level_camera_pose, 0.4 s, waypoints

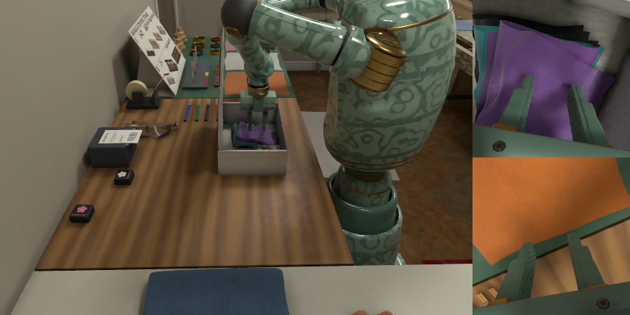R 98 535 1429, 0 100 1, 98 0 -22, 35. L 67 608 1059, 0 100 -1, 100 0 1, 36. Base. Camera 648, 0 57 82, 100 0 0
R524634607500600501598500478035 L517652515500600499600500501036 B500500500

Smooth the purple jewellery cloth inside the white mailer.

L517656515500600499600500501036
